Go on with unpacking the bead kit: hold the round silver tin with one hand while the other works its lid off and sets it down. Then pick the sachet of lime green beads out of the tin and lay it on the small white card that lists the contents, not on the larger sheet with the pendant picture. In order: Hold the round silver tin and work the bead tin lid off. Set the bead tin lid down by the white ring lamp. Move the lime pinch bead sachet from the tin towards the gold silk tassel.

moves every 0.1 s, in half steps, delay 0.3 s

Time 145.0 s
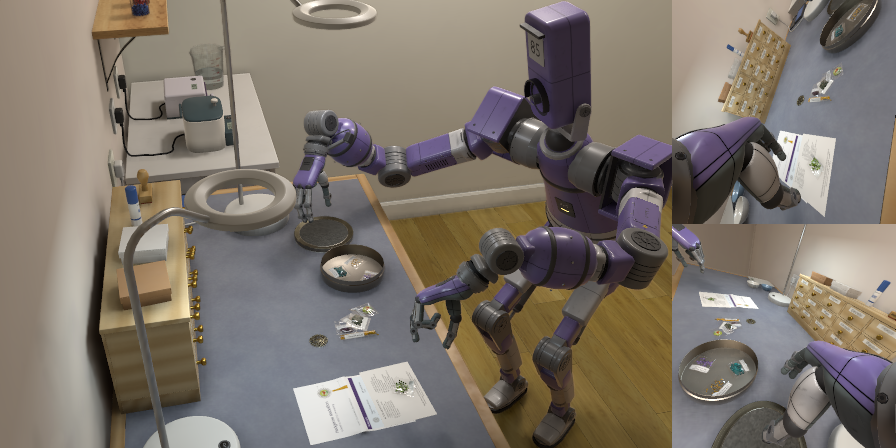C533 R491736629519597486445499417076t516502625i523592626m506595625r490540566e544735685 L548732503487591460595500468028t515484625i515424626m506457574r490460566e648700524

R550520476505502505500t500509500i500489500m500488500e517514526
R550520476505502505500t500509500i500488500m500488500e516514522
R552520477505500505500t500501499i500498499m500498499
R548518476503500505500t501513497i500493498m500494498r500500498
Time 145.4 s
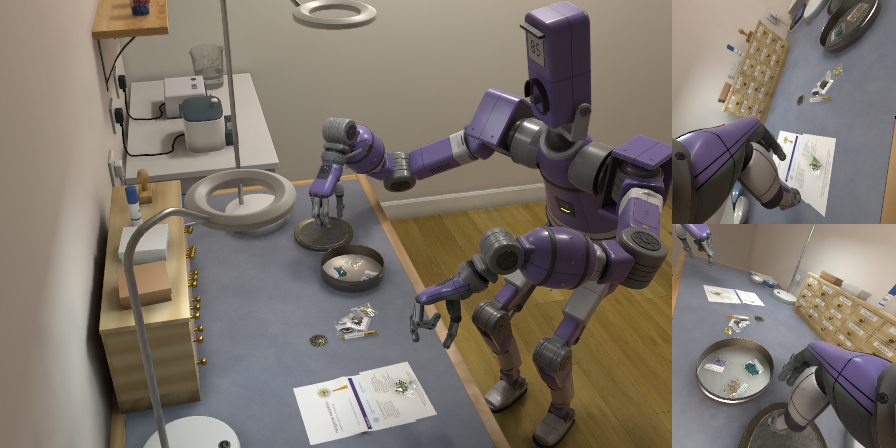C533 R501740625514598489443499418046t515517625i523578626m506579626r490540566e548741687 L548732503487591460595500468028t515484625i515424626m506457574r490460566e648700524

R544518479503502505500t500502500i500497500m500496500r500501500
R539516482503502503500t500501501m500497501r500500501
R536514484503502503500t500503500i500499500m500498500r500500501
R532512485503500503500t501518495i499492498m500492497r500500497
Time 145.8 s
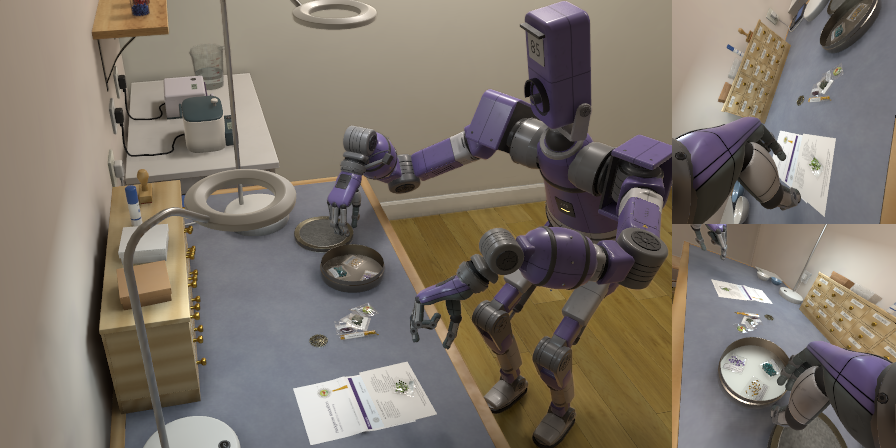C533 R513744619509599493442500418024t516529623i523567624m506568624r490540565e551744690 L548732503487591460595500468028t515484625i515424626m506457574r490460566e648700524

R528510486503500503500t500499500i501500500m500499500r500500499
R523508489502500502500i501503501m500502501r500500501
R521508490502500502500
R518508492502502502500
